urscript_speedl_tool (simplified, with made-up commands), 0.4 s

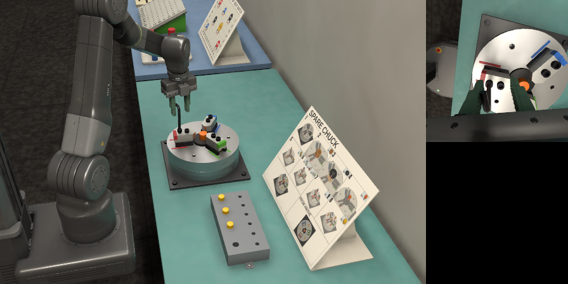R -114 843 1356, 0 100 0, 87 0 50, 40. Base. Camera 1051, 0 59 81, 100 0 0

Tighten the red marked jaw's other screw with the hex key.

speedl(in_tool([-0.077, 0.081, 0.001, 0.01, 0.01, 0.17]), a=5)
rq_move(163)
set_base([0.000, 0.000, 0.000])
